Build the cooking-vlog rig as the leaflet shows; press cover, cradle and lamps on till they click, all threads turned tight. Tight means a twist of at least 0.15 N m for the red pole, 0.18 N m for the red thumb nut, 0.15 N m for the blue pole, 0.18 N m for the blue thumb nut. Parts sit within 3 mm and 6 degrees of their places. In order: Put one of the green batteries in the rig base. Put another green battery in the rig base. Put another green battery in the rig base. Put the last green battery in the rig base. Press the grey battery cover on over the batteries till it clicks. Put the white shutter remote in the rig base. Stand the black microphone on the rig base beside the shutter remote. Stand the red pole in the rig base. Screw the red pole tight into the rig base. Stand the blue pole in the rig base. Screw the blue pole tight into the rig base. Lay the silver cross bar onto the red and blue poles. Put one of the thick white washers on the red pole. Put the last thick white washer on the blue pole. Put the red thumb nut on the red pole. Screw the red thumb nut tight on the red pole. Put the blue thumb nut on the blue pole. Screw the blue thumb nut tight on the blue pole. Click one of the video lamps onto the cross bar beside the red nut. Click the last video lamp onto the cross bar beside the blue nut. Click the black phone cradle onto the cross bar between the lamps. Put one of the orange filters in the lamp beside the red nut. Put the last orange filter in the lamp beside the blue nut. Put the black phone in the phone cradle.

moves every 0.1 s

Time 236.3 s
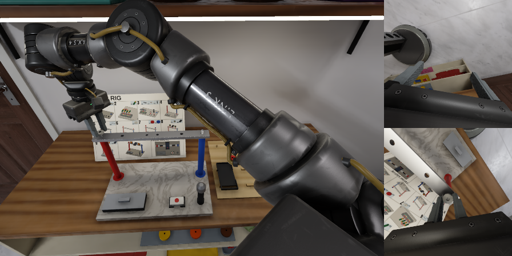C539 R425592359500600500455500411023e482518328 L374600223500600500409500541109e364521164 E462538

R500506500
R500505500e503498502
R500505500e503499502
R500505500
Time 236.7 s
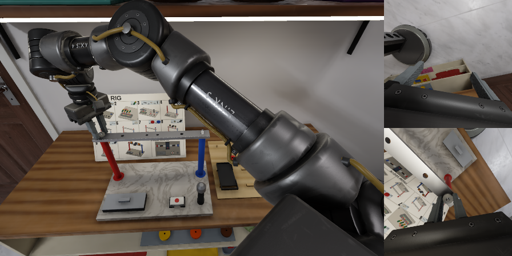C539 R425594359500600500455500411023e483518329 L374600223500600500409500541109e364521164 E462538

R501505500
hold
hold
hold
R500500500500500500510
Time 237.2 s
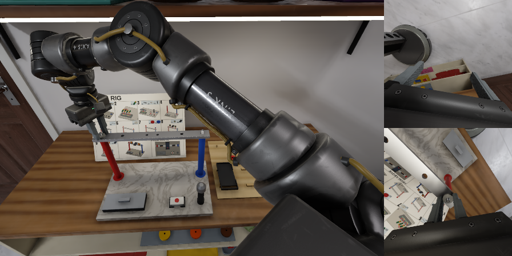C539 R425595359500600500455500411023e483518330 L374600223500600500409500541109e364521164 E462538

R500500500500500500506
hold
hold
hold
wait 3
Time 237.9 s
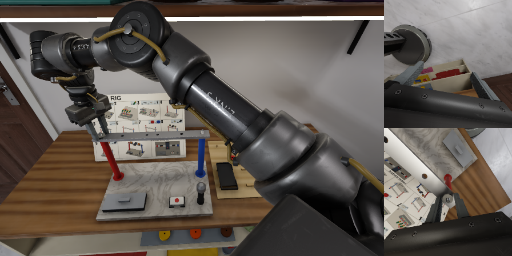C539 R425595359500600500455500411029e483518330 L374600223500600500409500541109e364521164 E462538

R500492500
R503484500
R517480498503500500500
R533482496507500499500
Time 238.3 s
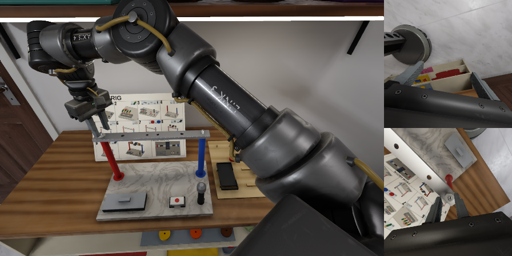C539 R429590359500600502455502411029e486515330 L374600223500600500409500541109e364521164 E462538

R545483495510500499500
R549483495510500499509
R548484495510500498500e545471511
R545485495509500498500e540473505
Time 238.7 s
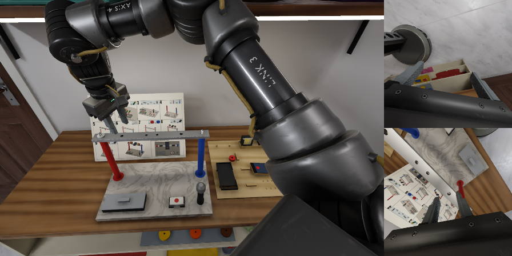C539 R446584357501599516455515412038e503503337 L374600223500600500409500541109e364521164 E462538

R538488495508500498500
R530491496506500498500
R518495498
R507498500501500499500
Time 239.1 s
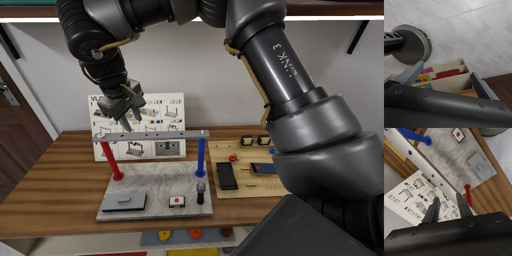C539 R456581356503597523455522413038e514496338 L374600223500600500409500541109e364521164 E462538

hold
hold
hold
B500500497
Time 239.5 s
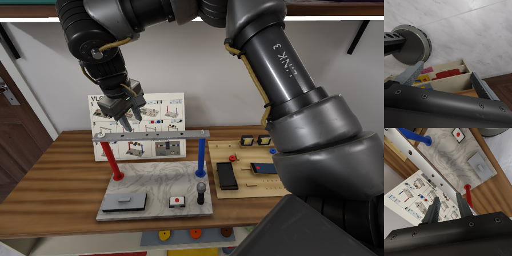C539 R456581356503597523455522413038e514496338 L374600223500600500409500541109e364521164 E462538

B500500486
B500500471
R502500501 B500500455
L501499503 B500500443
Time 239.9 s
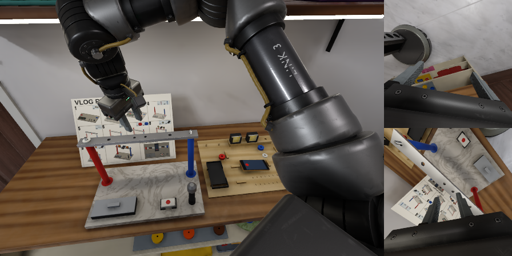C539 R457581356503597523455522413038e512496338 L374600223500600500409500541109e365521161 E462538

B500500433
B500500425
R501500500 L501500501 B500500423
R501500500 B500500424
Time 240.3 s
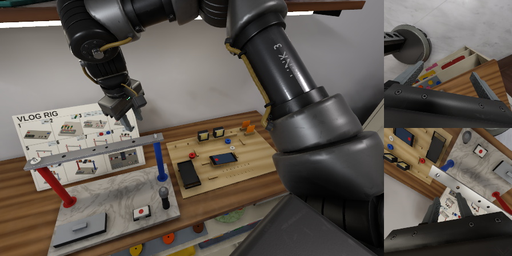C539 R457581356503597523455522413038e511496338 L374600223500600500409500541109e365521160 E462538

B500500428
B500500436
L500500499 B500500446
L500500498 B500500459
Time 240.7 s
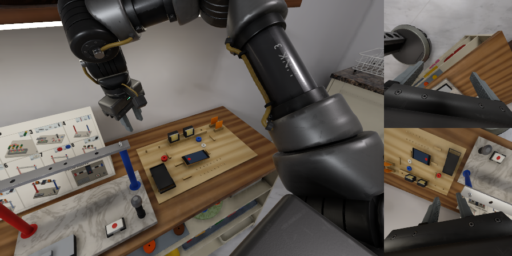C539 R457581356503597523455522413038e512496338 L374600223500600500409500541109e364521162 E462538

B500500474
R498500498 B500500489
L499500498
hold
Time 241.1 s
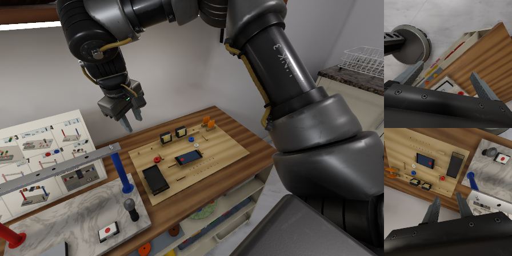C539 R456581356503597523455522413038e514496338 L374600223500600500409500541109e364521164 E462538

R499499500
hold
hold
R501500500
